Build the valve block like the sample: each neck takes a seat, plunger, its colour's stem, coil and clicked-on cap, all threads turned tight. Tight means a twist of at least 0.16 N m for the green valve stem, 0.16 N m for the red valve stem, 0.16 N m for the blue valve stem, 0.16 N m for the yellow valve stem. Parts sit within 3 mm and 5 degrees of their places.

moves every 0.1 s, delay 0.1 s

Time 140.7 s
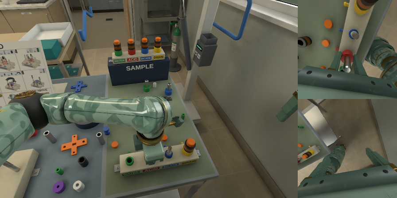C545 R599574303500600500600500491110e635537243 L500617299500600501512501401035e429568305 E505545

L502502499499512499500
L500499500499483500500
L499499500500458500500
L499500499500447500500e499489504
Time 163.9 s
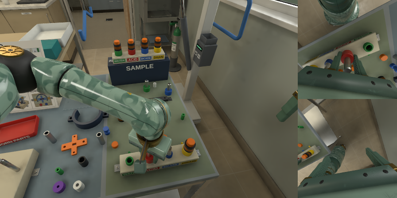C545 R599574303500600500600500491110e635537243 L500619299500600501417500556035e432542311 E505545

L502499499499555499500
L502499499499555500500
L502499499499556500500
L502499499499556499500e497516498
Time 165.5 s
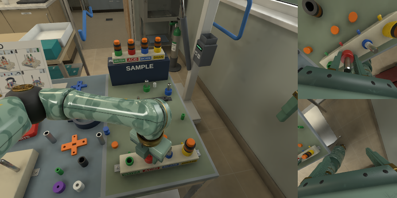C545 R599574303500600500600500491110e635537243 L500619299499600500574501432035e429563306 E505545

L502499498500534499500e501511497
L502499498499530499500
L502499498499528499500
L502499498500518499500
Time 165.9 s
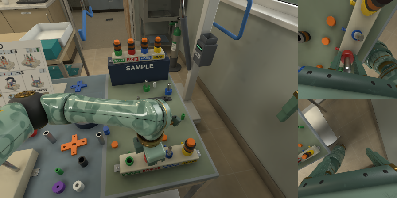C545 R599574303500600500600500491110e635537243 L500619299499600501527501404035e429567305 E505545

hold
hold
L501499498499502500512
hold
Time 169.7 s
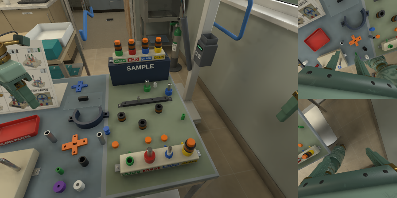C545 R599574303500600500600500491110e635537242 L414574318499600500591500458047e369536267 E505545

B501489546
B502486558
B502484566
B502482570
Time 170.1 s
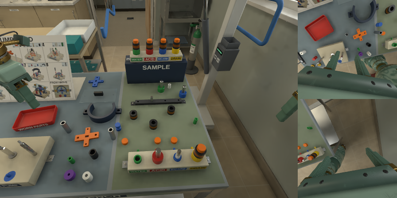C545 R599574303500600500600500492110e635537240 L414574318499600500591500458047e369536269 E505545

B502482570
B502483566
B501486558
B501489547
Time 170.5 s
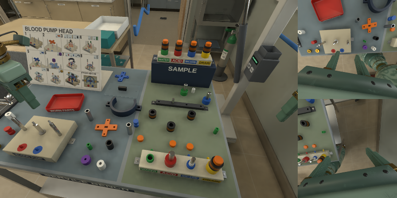C545 R599574303500600500600500491110e634537240 L414574318499600500591500458047e369536269 E505545

B501492532
B501496516
hold
hold
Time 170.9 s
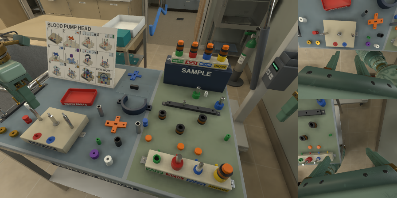C545 R599575303500600500600500491110e635537243 L414574318499600500591500458047e368536266 E505545

hold
hold
hold
R497506509500485500460
R494512520500470500460
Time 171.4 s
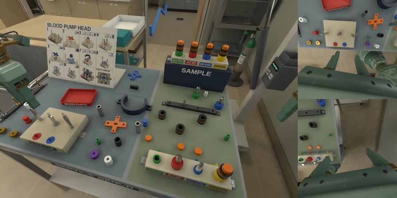C545 R599574303500600500600500492110e635537243 L414574318499600500591500458047e368536266 E505545

R491519532500465500460
R489524539500464500475
R488526542500464500500
R488526543501465500500
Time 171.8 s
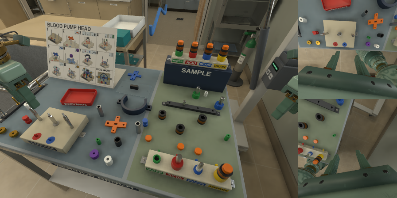C545 R595582315500600499592501539050e630543254 L414574318499600500591501458047e368536266 E505545

R488526543501465500500
R488526544501464500500
R488526544501464500500
R488526544501464500500
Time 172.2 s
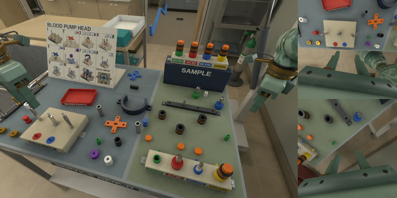C545 R591593334499600499560501580050e620552270 L414574318499600500591501458047e368536266 E505545

R488526543502464499500
R489524540502465499500
R490521534501465500500
R492517529501464500500
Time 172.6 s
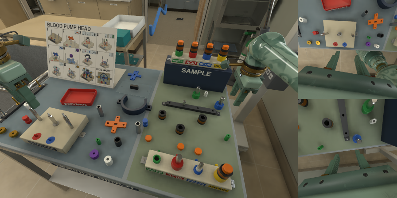C545 R586604352500600499511501599050e603560283 L414574318499600500591501458047e368536266 E505545

R494512521502464499500
R497506513502467499500
R499502506501479500500
hold
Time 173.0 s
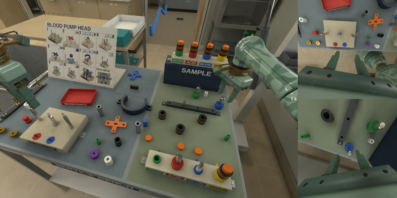C545 R583610361500600499460501592050e591561290 L414574318499600500591500458047e368536266 E505545

hold
hold
hold
R500511501
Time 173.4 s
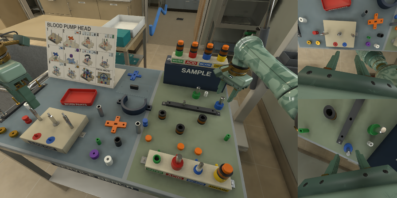C545 R583611362500600500454500589050e590561290 L414574318499600500591500458047e368536266 E505545

R500523503
R499530502501500499500
R499529501
R500523500
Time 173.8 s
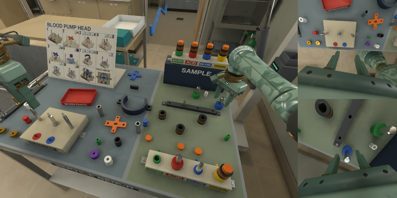C545 R583621363500600500454500589050e587563291 L414574318499600500591500458047e368536266 E505545

R500515500
R500507500
hold
hold
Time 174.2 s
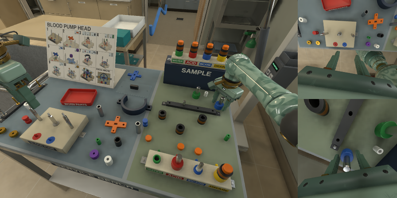C545 R583626363501600501454500589050e585566291 L414574318499600500591500458047e368536266 E505545

R500499499500500500475
hold
hold
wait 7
R500486499
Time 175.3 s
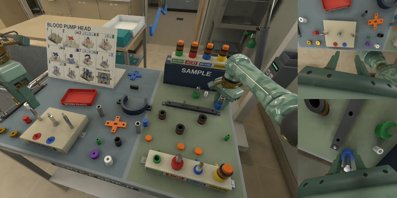C545 R583626363501600500454500589035e585566291 L414574318499600500591500458047e368536266 E505545

R499471497500497500500
R495460490500484500500
R488457480500470501500
R481462468500459501500
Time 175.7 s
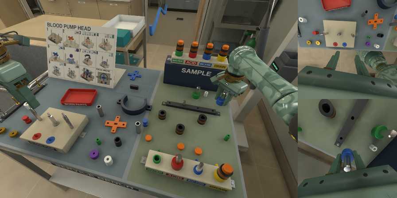C545 R582616361501600501446499584035e590564289 L414574318499600500591500458047e368536266 E505545

R477472459499452500500
R473484454499450500500
R471492452498450500500
R471495450498449500500
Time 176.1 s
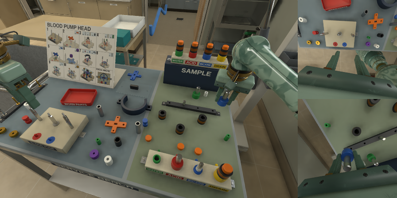C545 R572604346500600503406499533035e602567281 L414574318500600500591500458047e368536266 E505545

R471495450498449500500
R471495449499449500500
R471495451499450500500e509499492
R471496451499450500500e506496496
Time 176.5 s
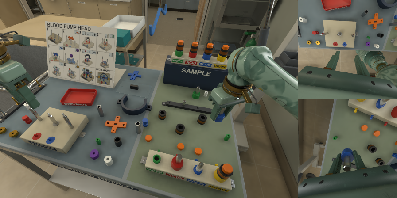C545 R560601325500600503408501460035e608569275 L414574318500600500591500458047e368536266 E505545

R470495450499449500500e504494500
R470496450498449500500e500494504
R472498452498450499500e495496507
R475500457499450499500e492500507
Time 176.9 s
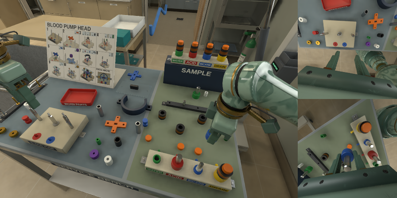C545 R548599304499600502459502409035e610567275 L414574318499600500591500458047e368536266 E505545

R480503465499450500500e490505506
R487507477499449500500
R494510489499453500500
R498507496500471500500
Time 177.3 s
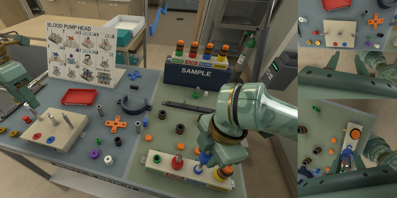C545 R539601290500600501532501405035e607570277 L414574318499600500591500458047e369536266 E505545

R499502499500489500500
hold
hold
hold
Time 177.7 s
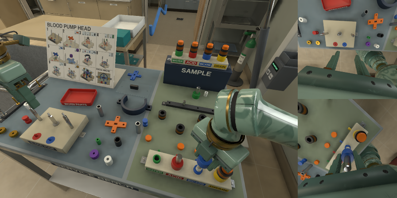C545 R539603289499600501556501417035e605573276 L414574318499600500591500458047e368536266 E505545

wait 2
R499502498
R498504498
R499509498
R500515499
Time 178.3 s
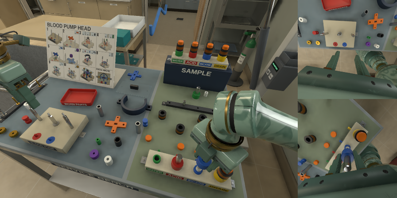C545 R538604289499600501556501417035e605574275 L414574318499600500591500458047e368536266 E505545

R500519499
R500520500
R500518500
R500515500
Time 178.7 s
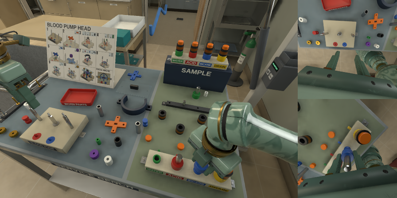C545 R538611288499600500556501417035e604581271 L414574318499600500591500458047e368536266 E505545

R500511500
R500506500
R500502499
Re498504498
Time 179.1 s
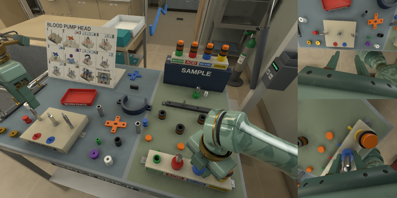C545 R538616289499600501556501417035e603586267 L414574318499600500591500458047e368536266 E505545

hold
hold
R500501499500522500500
R500501499500545500500
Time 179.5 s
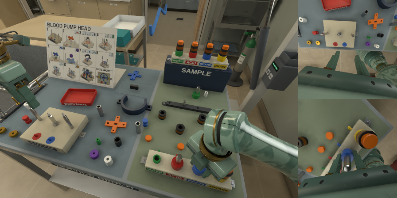C545 R538616289499600501556501417035e603587267 L414574318499600500591500458047e368536266 E505545

R500501499500554500500e506488505
R500501499500555500500
R500501500500555501500
R500501500500555501500e505489505
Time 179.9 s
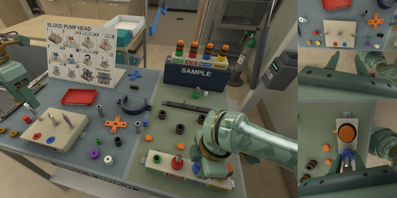C545 R538617289500600501487501401035e605582270 L414574318499600500591500458047e368536266 E505545

R500501500500555500500
R500501500500555500500
R500501500500555501500e503491503
R500501500500555501500
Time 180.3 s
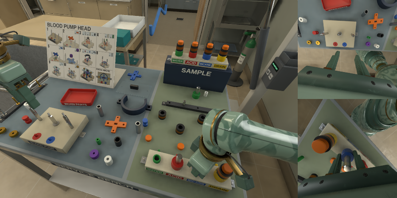C545 R538616289500600501419500441035e607576272 L414574318499600500591500458047e368536266 E505545

R500501500500556501500
R500501500500556501500e503491503
R500501500500555501500
R500501500500555501500
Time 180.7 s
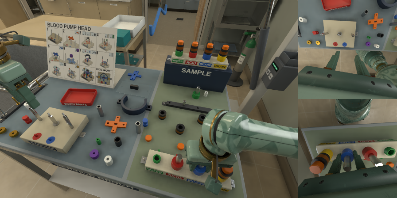C545 R538616289500600501402500518035e608571274 L414574318499600500591500458047e368536266 E505545

R500501500500555501500e503493502
R500501500501555501500
R500501500501555501500
R500500500501555502500
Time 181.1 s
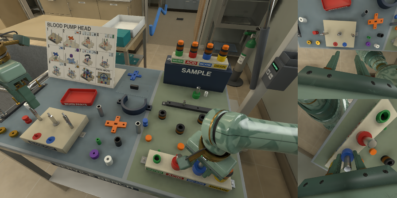C545 R538616289500600501445500584035e609567276 L414574318499600500591500458047e368536266 E505545

R500500500501555501500e503494500
R501500500501555501500
R501500500501555501500
R501500500501554501500
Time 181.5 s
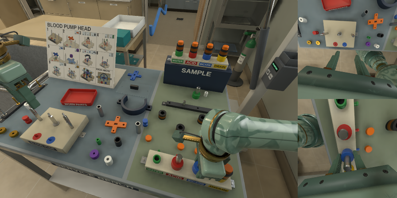C545 R538617289500600501523499597035e609564277 L414574318499600500591500458047e368536266 E505545

R501500500501554501500
R501500500500555500500e500494503
R501500500500554500500
R501500500500551500510
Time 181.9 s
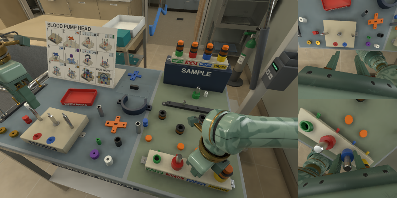C545 R538617289500600501586500550035e610560278 L414574318499600500591500458047e369536266 E505545

R501500500500534500500
R500500499500512501500
R500500499500483500500
R500500500500460500500
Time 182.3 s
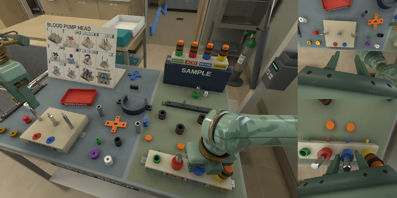C545 R538617288500600501600500503045e610558279 L414574318499600500591500458047e368536266 E505545

R499499500500450500500e500510497
R500499500500448499500
R500500499501448499500
R500500500501448500500
